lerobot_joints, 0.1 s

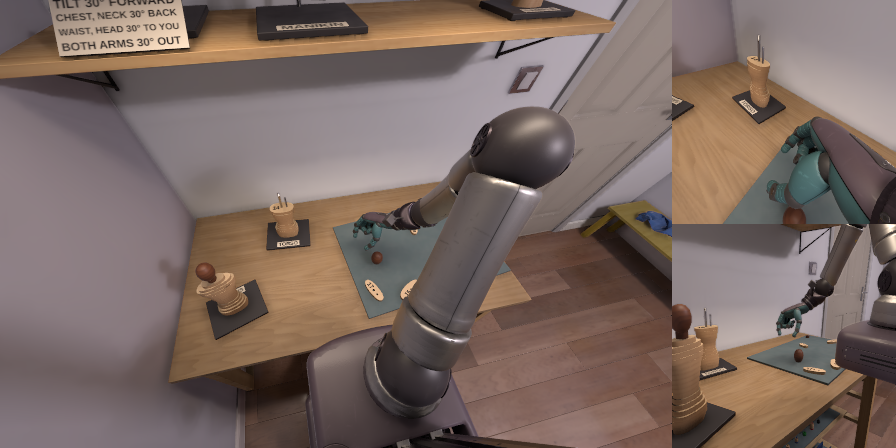R joints 40 37 12 116 64 43 -98, 447 -40 139, -17 43 -89, 93 37 0, 28, tips 15 16 124, 16 75 125, 6 44 73, -10 40 65, -21 39 59. Torso joints 686. Base. Camera 16 137 806, 61 -13 -79, -21 -98 0
{"j1.pos": 40.2, "j2.pos": 36.5, "j3.pos": 12.4, "j4.pos": 116.2, "j5.pos": 63.8, "j6.pos": 42.6, "j7.pos": -97.5, "grip.pos": 29, "thumb_x.pos": 15.2, "thumb_y.pos": 16.3, "thumb_z.pos": 124.1, "index_x.pos": 15.5, "index_y.pos": 74.7, "index_z.pos": 125.2, "middle_x.pos": 6.3, "middle_y.pos": 43.6, "middle_z.pos": 73.0, "ring_x.pos": -10.1, "ring_y.pos": 40.2, "ring_z.pos": 65.1, "little_x.pos": -21.2, "little_y.pos": 39.1, "little_z.pos": 58.7, "t1.pos": 686.4, "forward.pos": 0.0, "left.pos": 0.0, "turn_left.pos": 0.0}

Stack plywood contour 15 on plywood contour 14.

{"j1.pos": 46.5, "j2.pos": 39.0, "j3.pos": 7.5, "j4.pos": 114.1, "j5.pos": 54.6, "j6.pos": 50.8, "j7.pos": -103.1, "grip.pos": 35, "thumb_x.pos": 14.7, "thumb_y.pos": 12.9, "thumb_z.pos": 124.6, "index_x.pos": 15.2, "index_y.pos": 80.1, "index_z.pos": 125.5, "middle_x.pos": 6.3, "middle_y.pos": 43.6, "middle_z.pos": 74.9, "ring_x.pos": -10.1, "ring_y.pos": 40.4, "ring_z.pos": 66.8, "little_x.pos": -20.7, "little_y.pos": 38.6, "little_z.pos": 59.7, "t1.pos": 686.4, "forward.pos": -0.1, "left.pos": -0.1, "turn_left.pos": 0.0}
